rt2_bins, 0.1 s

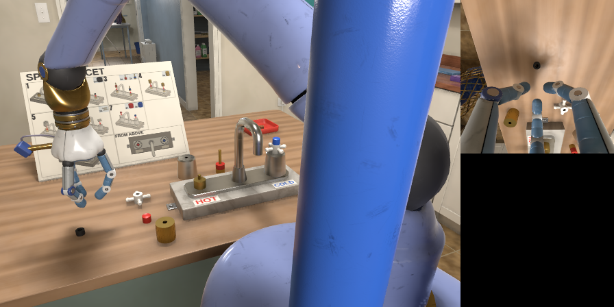R 490 307 928, 0 1 -100, 86 -51 0, 26, tips 0 -22 146, 18 10 146, -18 10 145. Base. Camera -179 263 1290, 85 -34 -41, -37 -93 -1

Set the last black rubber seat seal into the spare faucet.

0 128 131 119 128 128 128 229 128 133 127 122 125 126 134 125 126 128 128 128
